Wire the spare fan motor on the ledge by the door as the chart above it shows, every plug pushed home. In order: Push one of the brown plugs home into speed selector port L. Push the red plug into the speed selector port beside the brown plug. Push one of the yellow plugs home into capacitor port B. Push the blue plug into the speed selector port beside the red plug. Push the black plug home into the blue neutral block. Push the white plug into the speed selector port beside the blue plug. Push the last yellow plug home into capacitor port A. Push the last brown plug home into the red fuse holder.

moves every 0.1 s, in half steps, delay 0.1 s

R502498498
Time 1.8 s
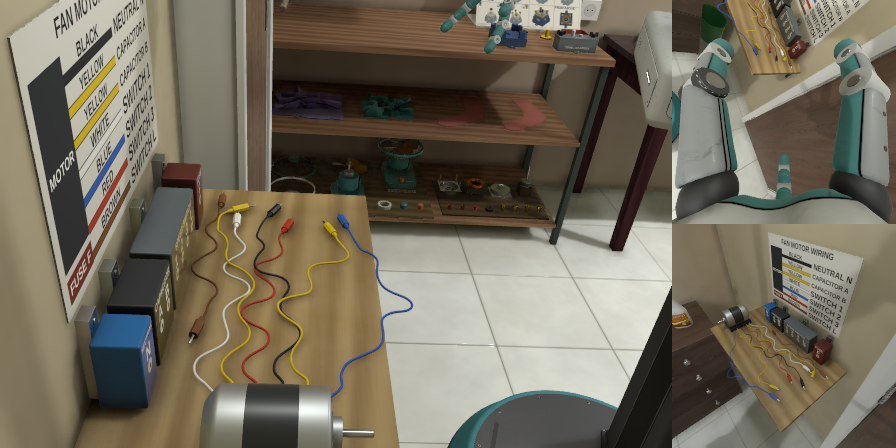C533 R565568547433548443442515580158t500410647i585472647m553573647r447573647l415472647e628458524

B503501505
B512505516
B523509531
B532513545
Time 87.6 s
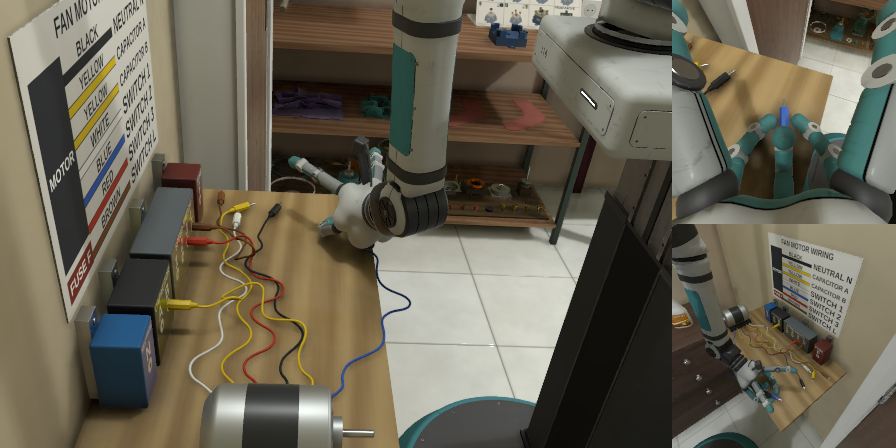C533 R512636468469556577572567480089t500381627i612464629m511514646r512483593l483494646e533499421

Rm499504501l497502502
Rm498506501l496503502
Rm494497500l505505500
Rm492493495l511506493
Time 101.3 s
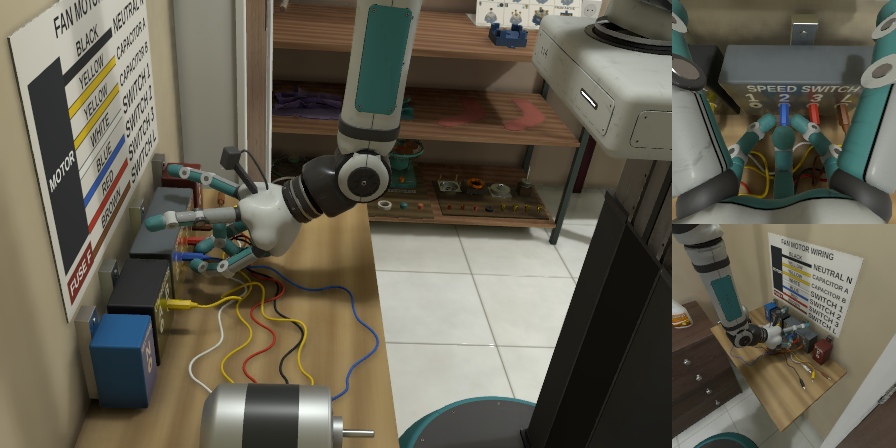C533 R463627425417555498543567561088t500381627i612464629m509514644r512483593l483493647e531492433

R523472522500524500500m503502502
R521474525500532500500m502494500
R517480526500536500500m501491499l500501500
R514486528500536500500m499492499
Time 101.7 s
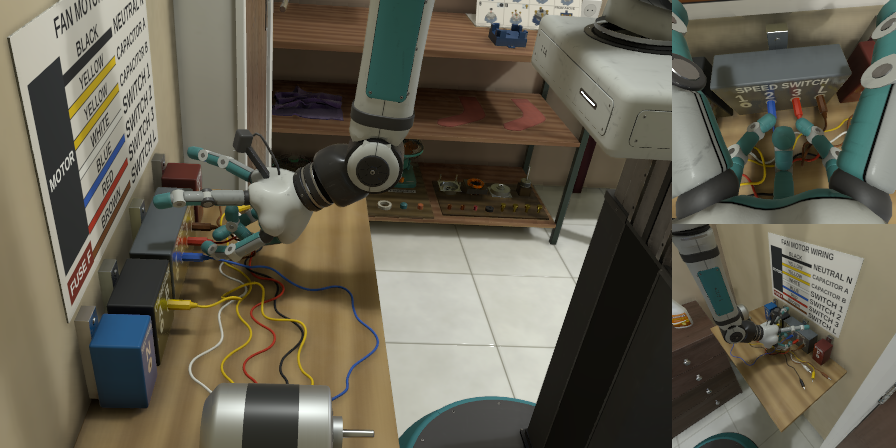C533 R467622430418556511553567552094t500381627i612464629m512523648r512483593l483493646e535487430

R514488528500536500500
R514490529500538500500
R514492528502538501500
R514494529502536501500
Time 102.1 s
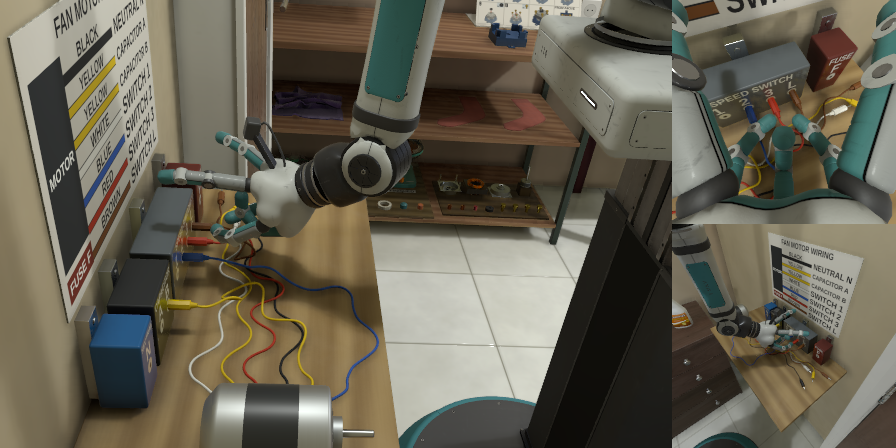C533 R470620437424556533565567535090t500381627i612464629m511515647r512483593l483494646e538485426

R514496529500536500500
R514496529500536500500
R514496529500536500500
R514498529500536500500
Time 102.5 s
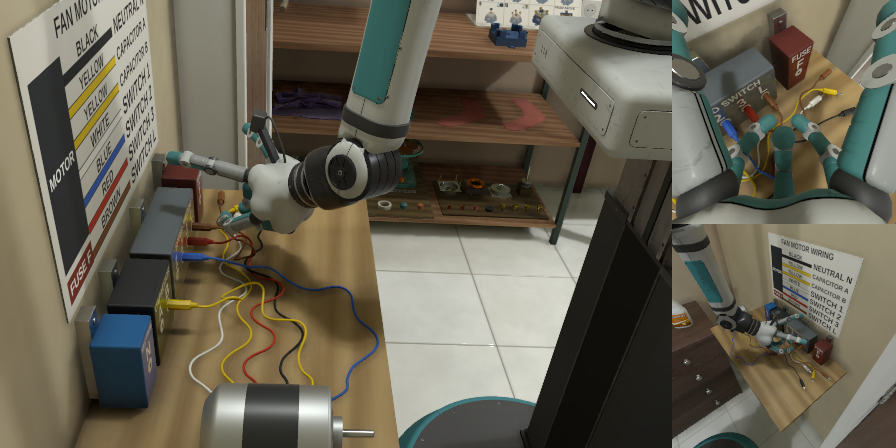C533 R473619443436556553572567516089t500381627i612464629m511515647r512483593l483494646e538486424

R511500531500536500500
R511500531500538500500
R512502529500538500500
R514504529500536500500
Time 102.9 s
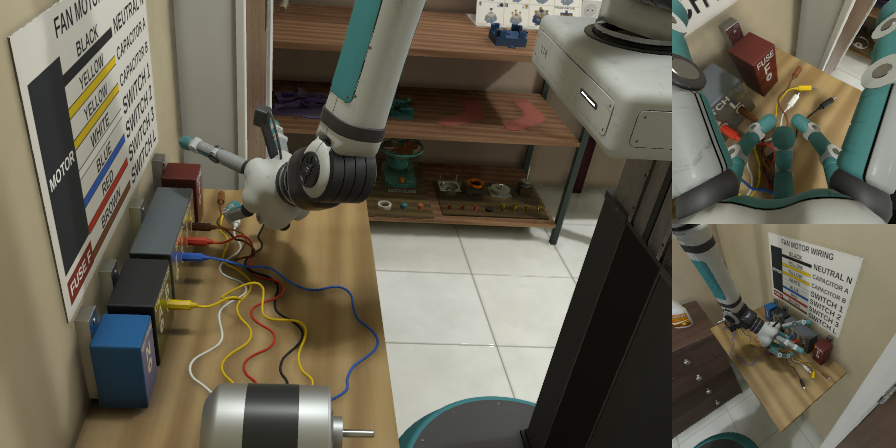C533 R476619449450556566574567498089t500381627i612464629m511515647r512483593l483494646e537488424

R513506531500536500500
R511508531500536500500
R511512531500536500500
R511514531500536500500
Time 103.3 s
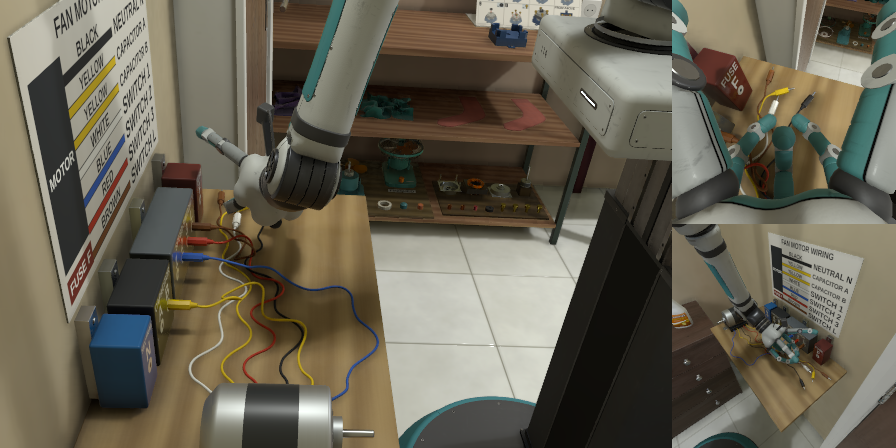C533 R479621457474556578570567475089t500381627i612464629m511515647r512483593l483494646e534493426

R513516533501536498500
R511518531500534500500
R512520529500534500500
R511520526500528500500
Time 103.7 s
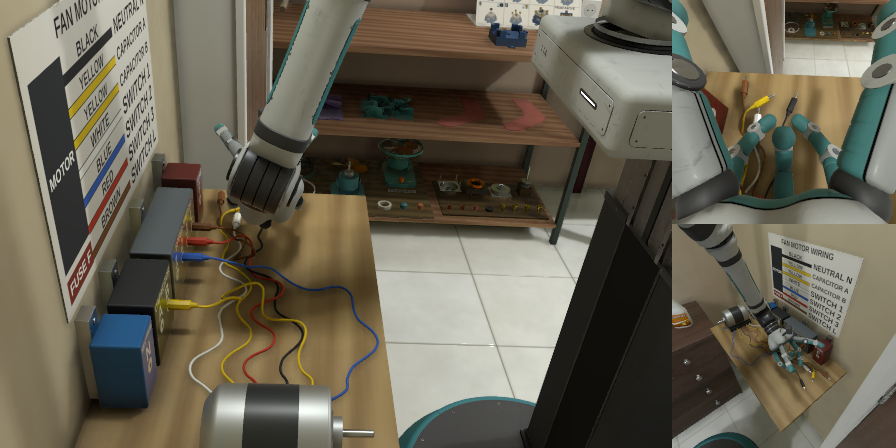C533 R482625463496556583561567457089t500381627i612464629m511515647r512483593l483494646e529499429

R508516521500522500500
R506510514500514500500
R505506510500508500500
R503502505500504500500
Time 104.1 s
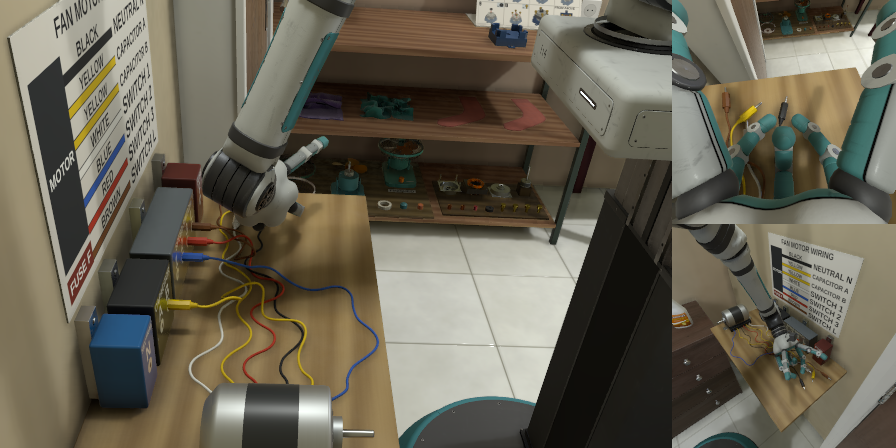C533 R484629467510556582553567448089t500381627i612464629m511515647r512483593l483494646e526505433

R501500503500502500500
R501498503
hold
hold
R503506511500512500500
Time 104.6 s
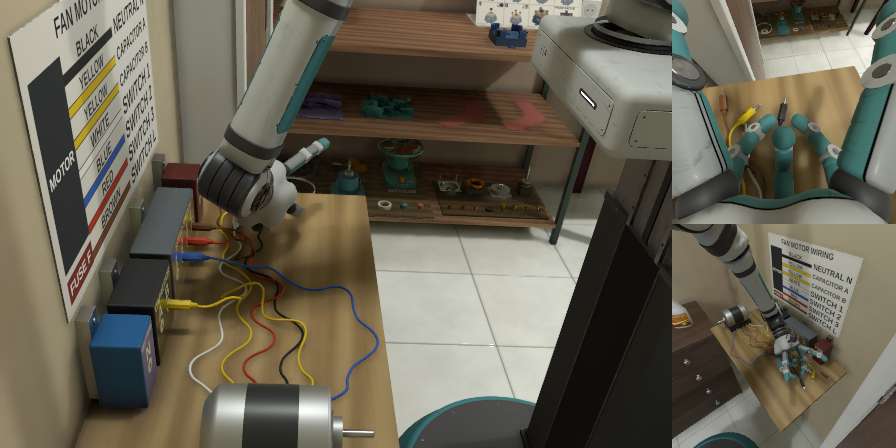C533 R484629468512556582551567446089t500381627i612464629m511515647r512483593l483494646e525506433

R502512521500522500500
R499518525500524500500
R499518523500520500500
R501518517499512502500
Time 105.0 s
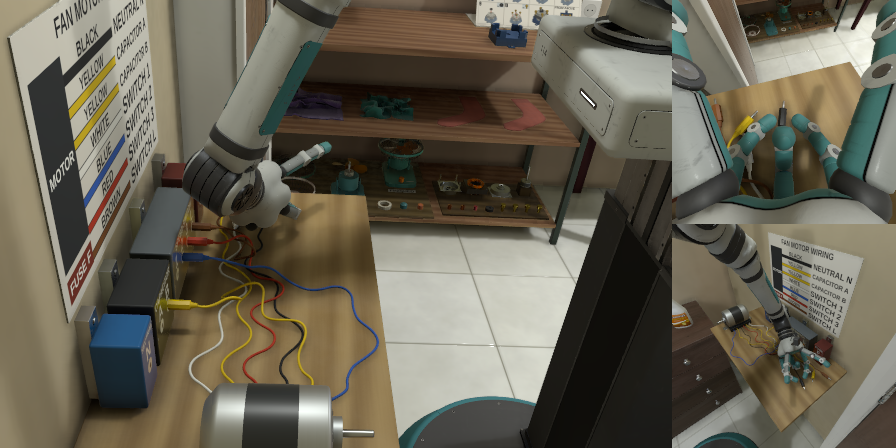C533 R484632471523556580544567440089t500381627i612464629m511515647r512483593l483494646e523511437

R503516511499508502500
R503512505
R503508503
hold
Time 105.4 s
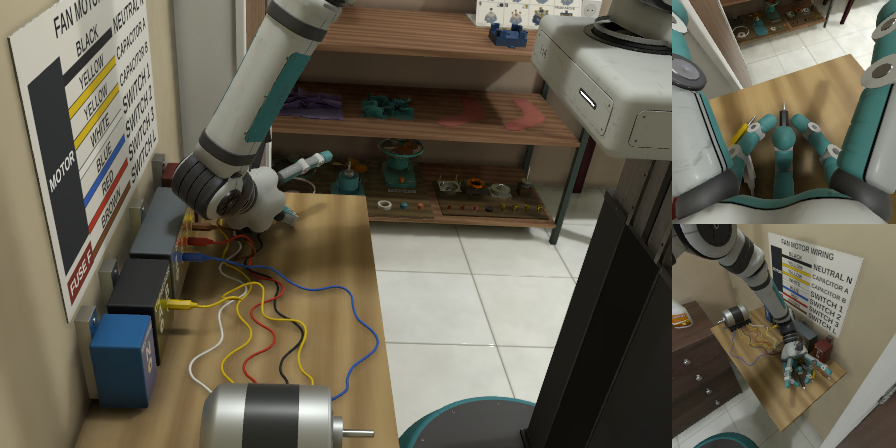C533 R485635474528556578539567437089t500381627i612464629m511515647r512483593l483494646e522516439

R501502503m499502500l499501500
Rm499503500l498502501
Rm498505500
Rm497506500l496503502
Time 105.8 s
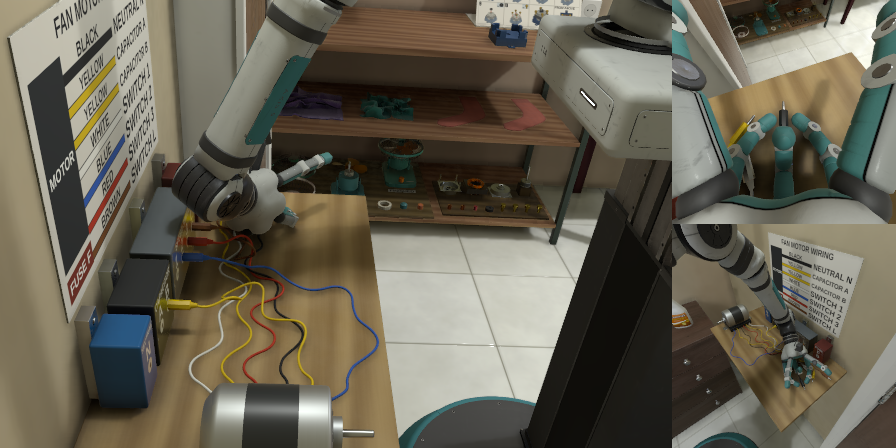C533 R485636474528556578539567437089t500381627i612464629m512513646r512483593l484494646e522516439

Rm496507500l495504502
R502500501m495508501l493504502
R501502498
R499502496
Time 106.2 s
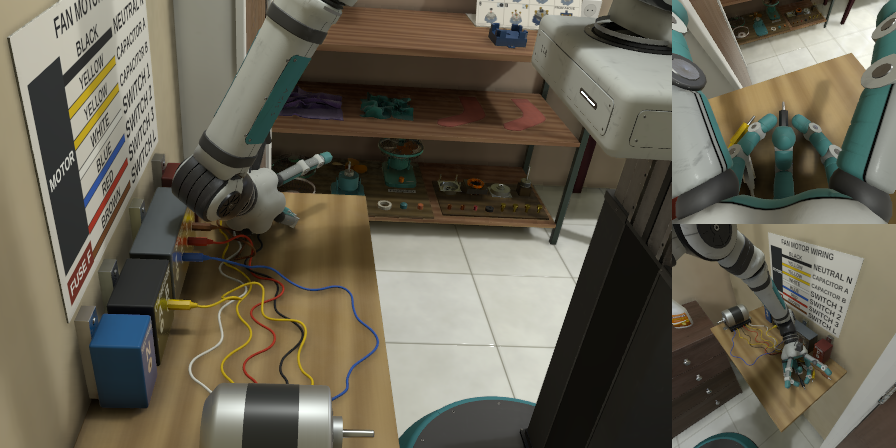C533 R485636474528556578539567438089t500381627i612464629m511515645r512483593l484494647e522516439

Rm500500502l499500500
Rm500498501
Rm499497501
Rm499499501l498501500
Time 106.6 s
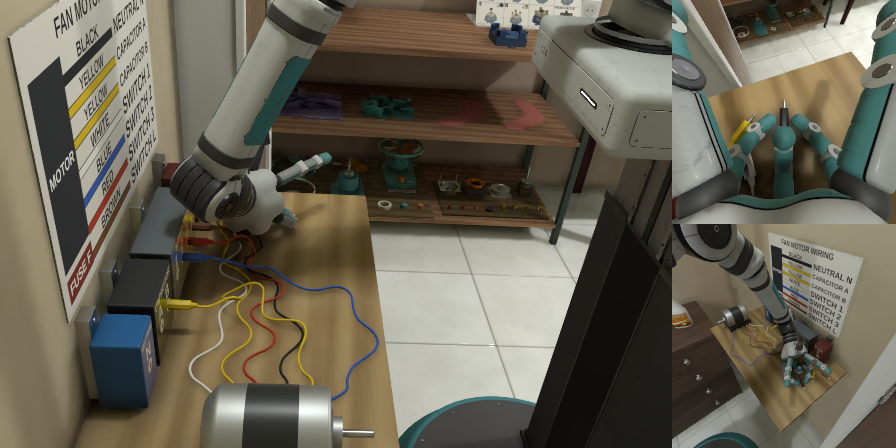C533 R484636473528556578539567438089t500381627i612464629m511514646r512483593l483494646e522517439

Rm496499501l499503501
Rm491491493l509505496
hold
R504500501
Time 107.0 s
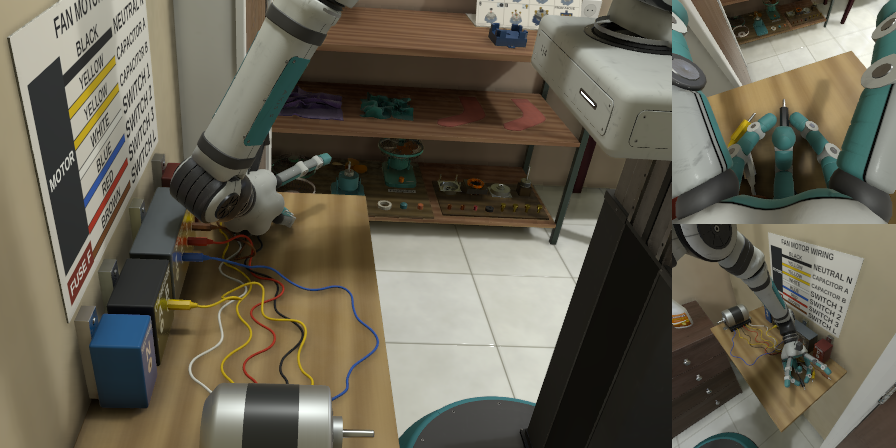C533 R484636473528556578539567437086t500381627i612464629m508510646r512483593l485494646e522516439

Rm495496497
Rm495498498l506504496
hold
Rl507504496
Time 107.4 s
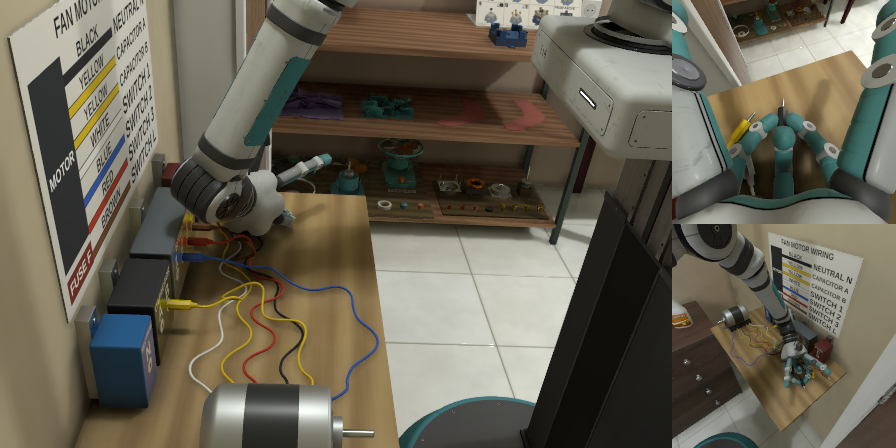C533 R484636473528556578539567437084t500381627i612464629m507507644r512483593l487495645e522516439

hold
hold
R501480498
R498460493
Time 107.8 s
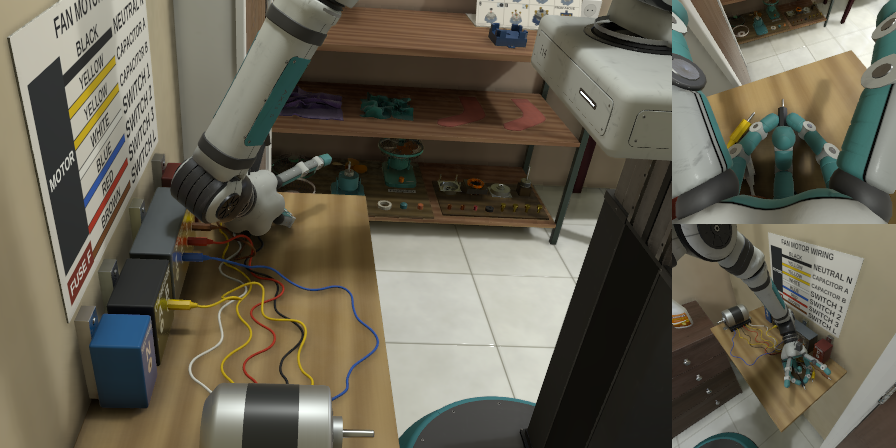C533 R484636473528556578539567437084t500381627i612464629m507508644r512483593l487495645e522516439

R496456486
R497462484
R499476491
hold
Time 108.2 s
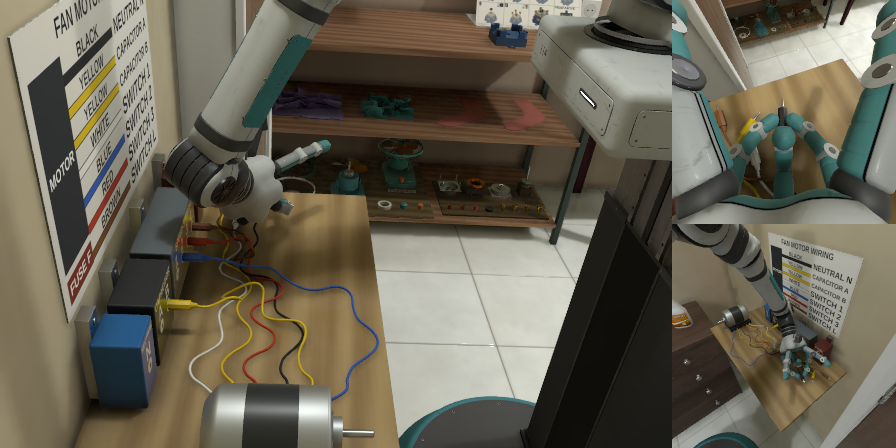C533 R483628470528556578539567437084t500381627i612464629m507508644r512483593l487495645e523510437

hold
hold
R502498482500488500500
R502496461500476500500
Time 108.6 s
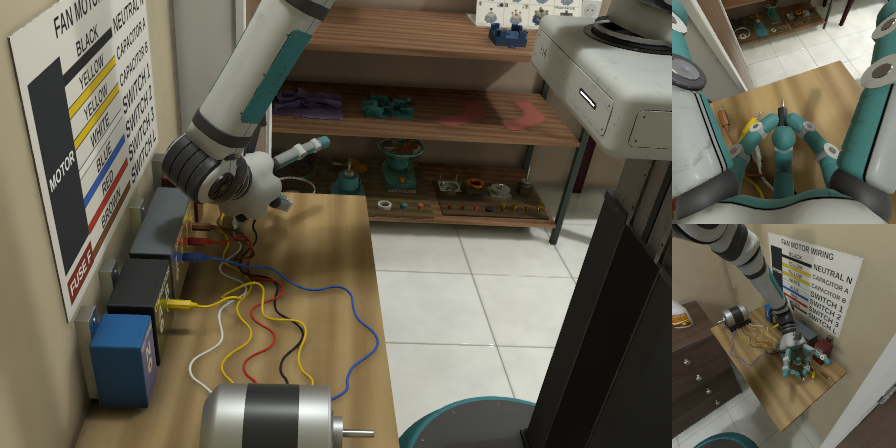C533 R483627469527556578540567438084t500381627i612464629m507508644r512483593l487495645e523510437

R502492446501468503500
R503492444501464504500
R503492442499464504500
R503494442499464502500
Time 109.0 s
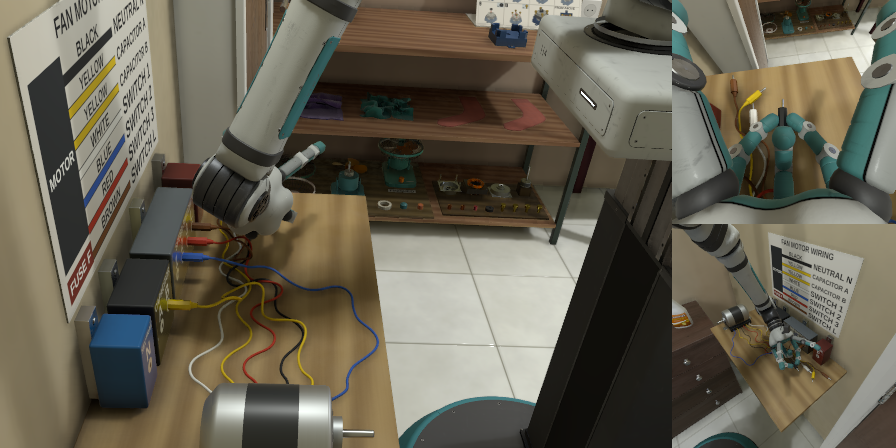C533 R483626457506556583553568450084t500381627i612464629m507508644r512483593l487495645e528505428

R503494442499464504500
R503494442499464504500
R501494442499464504500
R503496442499464504500
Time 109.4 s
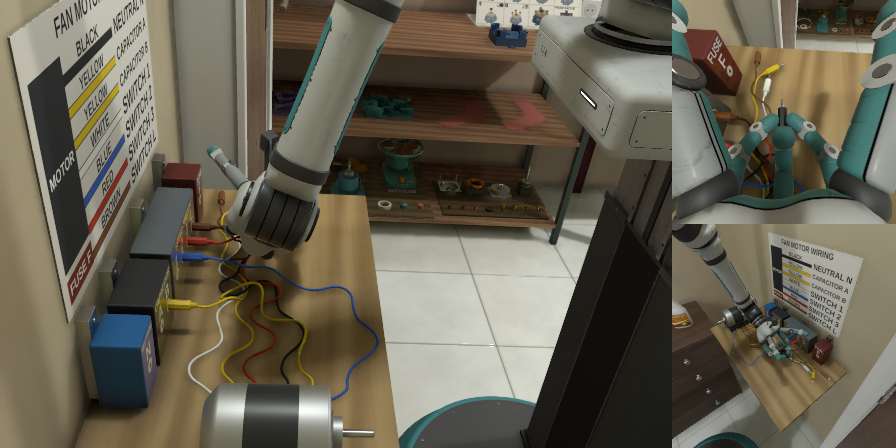C533 R482625444482556581563569466084t500381627i612464629m507508644r512483593l487495645e534500419

R503496442499464504500
R503498444499462502500
R503498444499462502500
R501498444497464503500
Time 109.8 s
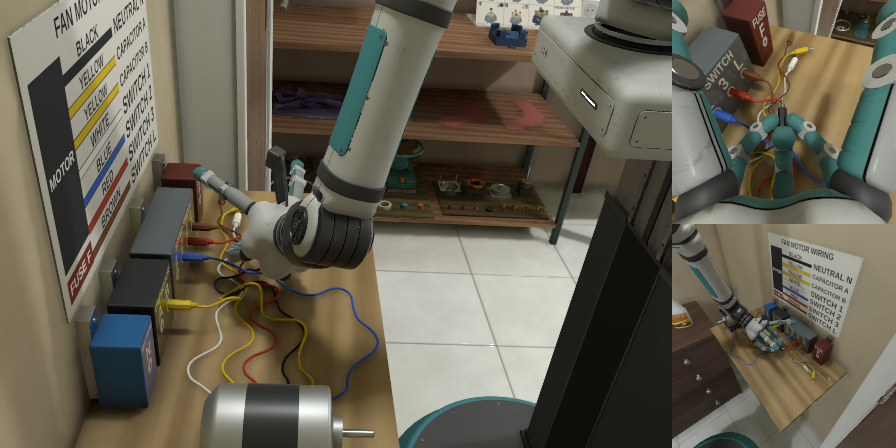C533 R482625430459556572569571485084t500381627i612464629m507508644r512483593l487495645e540497411

R500498446497464503500
R502498446497464503500
R503498444497464501500
R502496446497464501500
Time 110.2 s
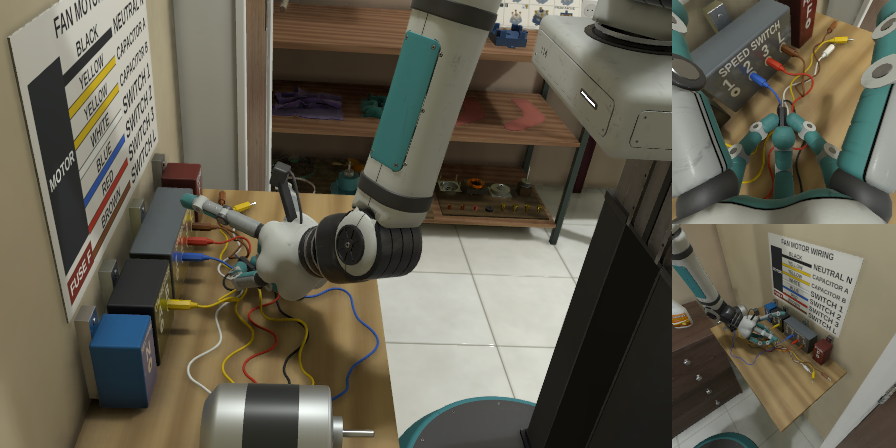C533 R481625417440556557569572503084t500381627i612464629m507508644r512483593l487495645e545495406

R500496446497462503500
R500498446497462503500
R500498446496464501500
R500496446496464501500
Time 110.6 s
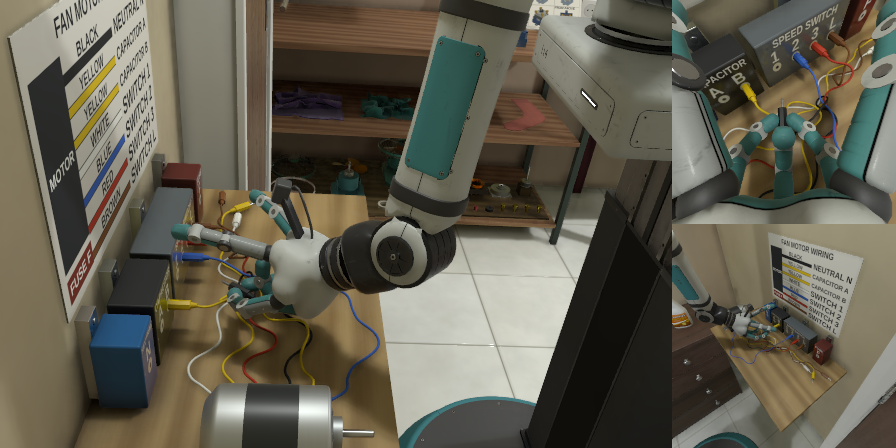C533 R480625404425556537565573521084t500381627i612464629m507508644r512483593l487495645e549493403

R500496446497464501500
R500496446497464501500
R498496447495462503500
R498496447496462501500
